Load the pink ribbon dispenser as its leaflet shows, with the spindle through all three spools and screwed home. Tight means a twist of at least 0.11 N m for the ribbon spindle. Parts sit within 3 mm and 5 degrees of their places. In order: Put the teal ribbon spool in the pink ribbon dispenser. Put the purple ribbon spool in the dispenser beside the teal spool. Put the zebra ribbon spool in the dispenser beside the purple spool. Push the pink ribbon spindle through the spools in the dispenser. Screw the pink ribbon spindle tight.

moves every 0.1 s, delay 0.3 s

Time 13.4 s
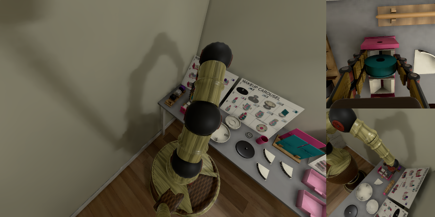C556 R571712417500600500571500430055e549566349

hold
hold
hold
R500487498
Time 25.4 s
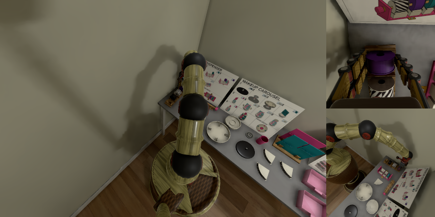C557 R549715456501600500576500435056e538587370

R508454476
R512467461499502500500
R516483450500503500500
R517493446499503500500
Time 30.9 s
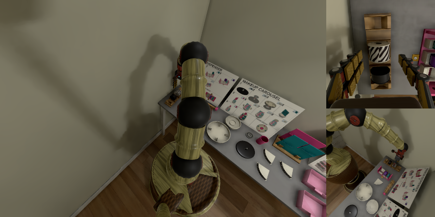C556 R538701442500600500575500434076e532569358

R499519502
R499527501
R499527500500500500477
R499524498
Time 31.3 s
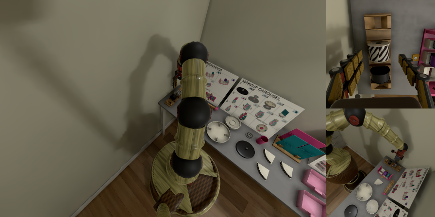C556 R538705443500600500575500434076e532572360

R500518498
R500509498
hold
hold
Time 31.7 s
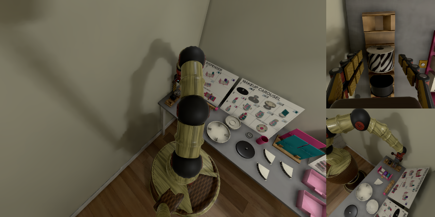C557 R537715443500600499575500434075e532578363

R500498499
hold
hold
hold
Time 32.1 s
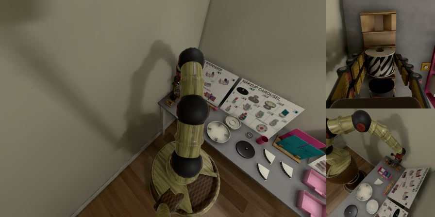C556 R537716443500600500575500434056e532578364

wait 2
R500487498
R500474498
R501458497
R503452492500501500500
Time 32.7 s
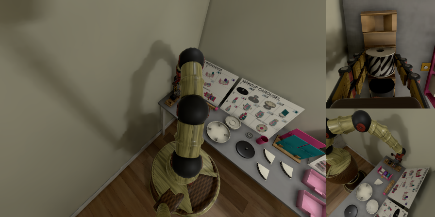C557 R537715443500600500575500434056e532578363

R508455479
R514465466500502500500
R518481454499503500500
R520492450499503500500
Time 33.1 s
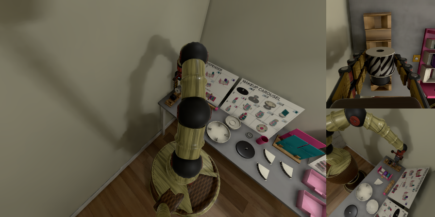C557 R540697438500600501575500434056e533566355

R521502448499503500500
R520506450
R519509451
R517511455
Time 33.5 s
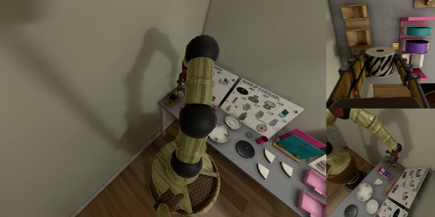C556 R547695419500600501572501430056e536556343

R514510464
R510508475
R505504487
hold
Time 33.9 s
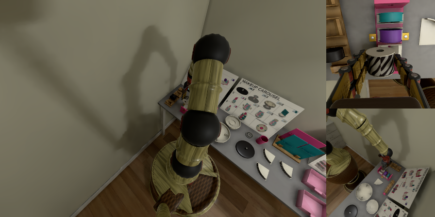C556 R554700403500600501572501430056e539552336

R500498498500501500500
R500498498500501500500
hold
hold
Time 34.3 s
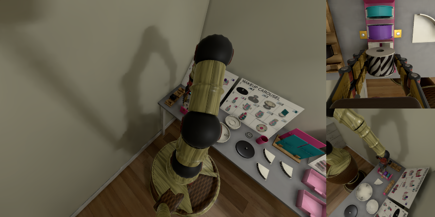C556 R555701401500600500571500430056e540552335

R500506499
R500513499
R500517498
R501515499
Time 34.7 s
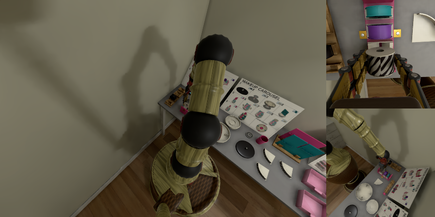C556 R555703401500600500571500430056e540552336

R500514498
R500513498
R500512499
R500510499
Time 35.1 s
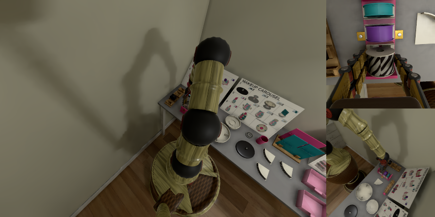C556 R555709401500600500571500430056e541556339

R500506498
hold
hold
hold
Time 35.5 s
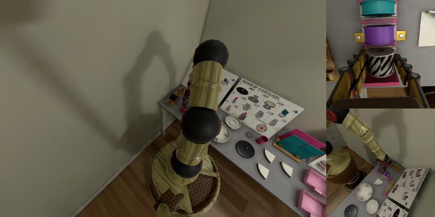C556 R555714401500600500571500430056e541559342

R500499498500500500520
hold
hold
hold
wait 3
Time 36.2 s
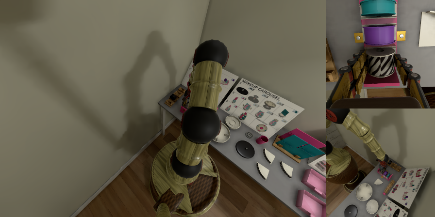C556 R555714401500600500571500430057e542559342

hold
hold
hold
R500485499
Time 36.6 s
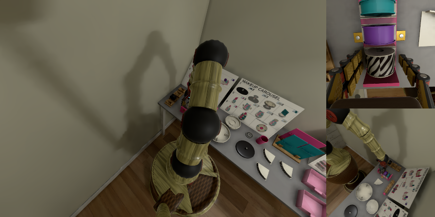C556 R555714401500600500571500430076e542559342

R501471499500499500500
R506455500501497499500
R512452499501493499476
R519462499502486498500
R524479499503479497500
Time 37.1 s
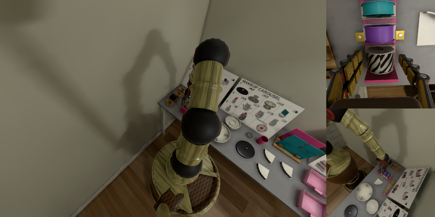C556 R555707400500600500572500431076e541554336

R529492499505471497500
R533496500507467497500
R535498498508465497500
R536498498508464498500
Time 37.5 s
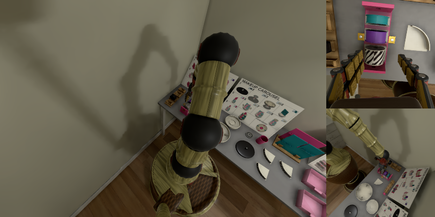C556 R565694401503600506589500454062e543548330

R536497498508465499500
R536498499508466500500
R532499499508466501500
R527499499508465502500
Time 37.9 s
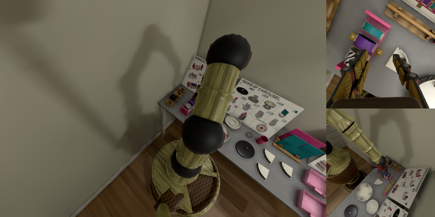C556 R579694401499599517600501501052e550548326

R523499498508466502500
R522500498507468503500
R528504498505473503500
R540508499504480502500
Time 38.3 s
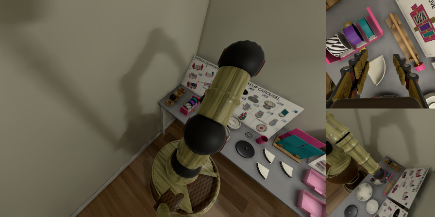C556 R590694401486596524588501547052e559552324

R549514498503488501500
R551519497
R543520497500499500500
R532517497
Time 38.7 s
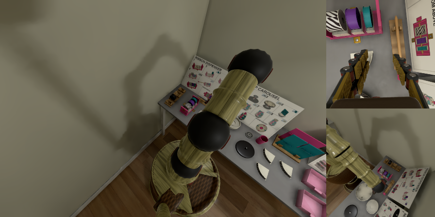C556 R602697401476594524572500570052e572561327

R519510498
R508503499
R501499499
hold
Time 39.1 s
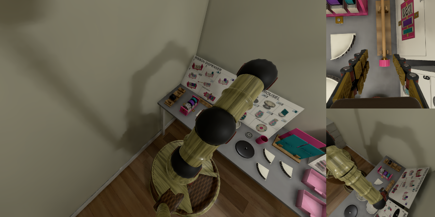C556 R618705400474594523570501572052e581570329

hold
R500509499501500500492
R500520499
R500528498500500500500
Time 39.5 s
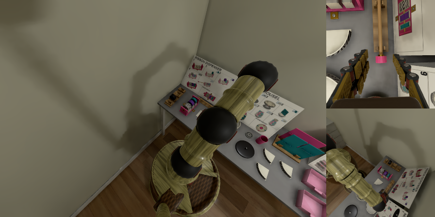C556 R619705400475594524570500572052e581570330

R500526498
R499523498
R499519498500500499475
R499511499
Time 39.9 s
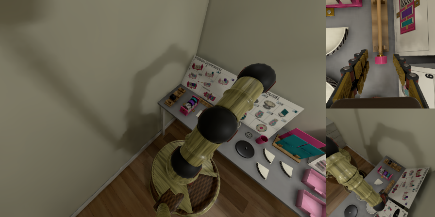C556 R619715400475594524570501572047e584576332

hold
hold
hold
hold
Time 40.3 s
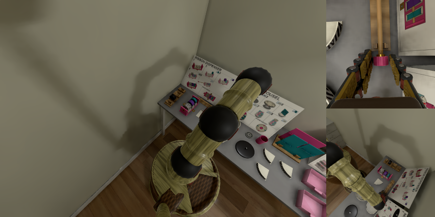C556 R619721400476594523570500572029e585579333

R500485499
R500471499
R498454498
R492448495500501500500
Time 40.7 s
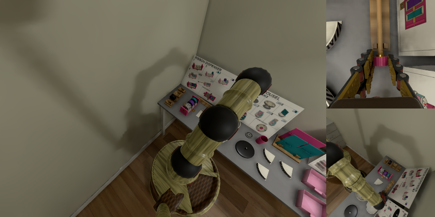C556 R619721400476594523570500572028e585578333

R480449491500503501500
R468458486500507501500
R462473484500513501500
R462485483500519500500
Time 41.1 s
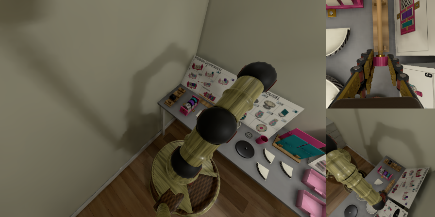C556 R616701398477594525571499570028e577565327

R458494481499523501500
R452497479499525501500
R448498477500524501500
R446498476500523500500
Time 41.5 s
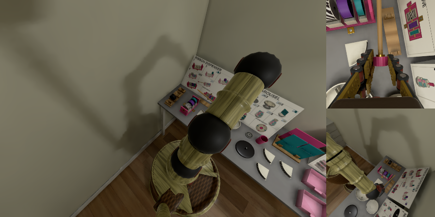C556 R601694392483594530586499551028e564553318

R446498476500523501500
R447498476499523501500
R448499476499522501500
R447498477500522501500
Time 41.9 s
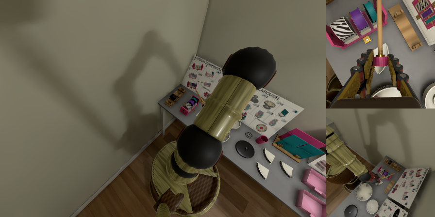C556 R579694383495594534598499519028e549545309

R446498477500522501500
R446498476500522501500
R447499476500522501500
R447499476500523501500
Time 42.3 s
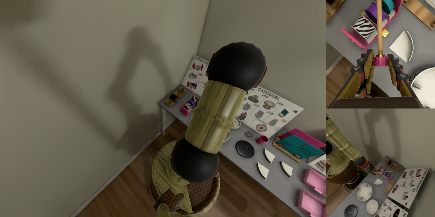C556 R558694375505594534599499487028e537538304

R447499477500523501500e470490509
R448499477500523501500e468496501
R452498478500522501500e469500497
R455500479500519501500e472502498
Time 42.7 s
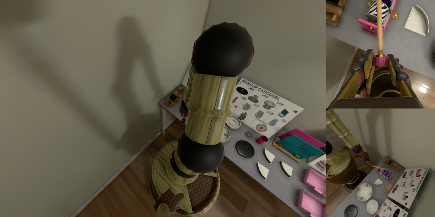C556 R539694366515594531591499459028e526531308

R455509480499514502500e473508502
R455520481499509502500
R465533487
R478541495
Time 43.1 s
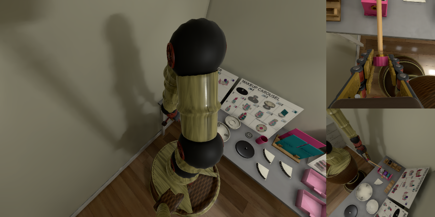C556 R518695357524594526574499433028e514532307

R492539500499500502500
R500529503500500502500
R503515503
Re501508498
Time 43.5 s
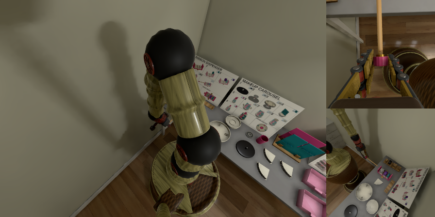C556 R509707353525594524572498430028e504543315

hold
hold
hold
hold
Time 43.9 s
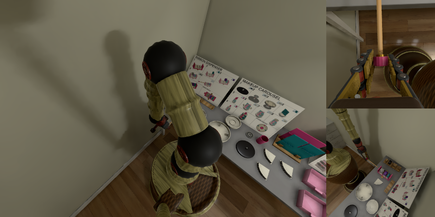C556 R509713354524594524571500430028e504546316

hold
R501499500
hold
hold
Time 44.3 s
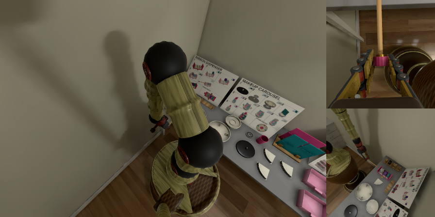C556 R509713354524594524572500430028e504546316

R501499500
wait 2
R506499504
R510499508
R512499509499500501500
R511499509
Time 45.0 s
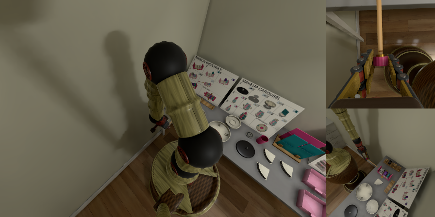C556 R509713355524594524572500430028e505547317

R510498510500499500500
R512499511
R517499515
R522499521
